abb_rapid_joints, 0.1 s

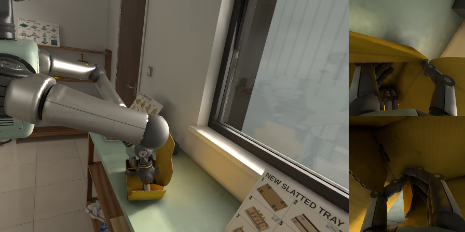R joints 77 21 -109 88 -62 -24 92, 543 -99 18, 23 -3 -97, 45 89 8, 1, tips 0 -8 141, 23 5 140, 0 11 145, -23 13 146. L joints 82 27 -119 100 -36 -42 -24, 591 76 61, 58 -12 -81, 82 12 56, 60, tips 0 40 145, 23 -38 147, 0 -38 146, -23 -38 146. Torso joints 829. Base. Camera 145 -816 669, 52 80 -31, 85 -50 15
T_ROB_R: MoveAbsJ [77.1,21.2,-109.1,87.9,-61.7,-23.8,92.2], vmax, fine, tool0;
T_ROB_R: g_MoveTo 1.5;
T_ROB_R: Set_thumb [0.0,-8.1,141.0];
T_ROB_R: Set_index [23.0,5.4,139.8];
T_ROB_R: Set_middle [0.0,11.0,144.9];
T_ROB_R: Set_ring [-23.0,13.0,146.2];
T_ROB_L: MoveAbsJ [82.5,26.7,-119.1,100.0,-35.8,-41.7,-24.4], vmax, fine, tool0;
T_ROB_L: g_MoveTo 60.2;
T_ROB_L: Set_thumb [0.0,39.8,145.5];
T_ROB_L: Set_index [23.0,-38.1,146.8];
T_ROB_L: Set_middle [0.0,-38.0,146.1];
T_ROB_L: Set_ring [-23.0,-37.6,146.1];
Set_torso [828.7];
Set_base [0.0,0.0,0.0];

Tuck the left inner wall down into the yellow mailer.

T_ROB_R: MoveAbsJ [75.6,20.3,-110.4,86.0,-60.4,-24.4,91.0], vmax, fine, tool0;
T_ROB_R: g_MoveTo 11.8;
T_ROB_R: Set_thumb [0.0,-15.3,144.2];
T_ROB_R: Set_index [23.0,15.4,146.7];
T_ROB_R: Set_middle [0.0,14.2,146.0];
T_ROB_R: Set_ring [-23.0,12.3,146.1];
T_ROB_L: MoveAbsJ [82.6,28.2,-116.1,100.7,-38.5,-38.5,-20.2], vmax, fine, tool0;
T_ROB_L: g_MoveTo 48.7;
T_ROB_L: Set_thumb [0.0,27.8,145.5];
T_ROB_L: Set_index [23.0,-37.0,146.8];
T_ROB_L: Set_middle [0.0,-38.3,146.1];
T_ROB_L: Set_ring [-23.0,-37.8,146.1];
Set_torso [826.9];
Set_base [0.1,0.0,0.0];
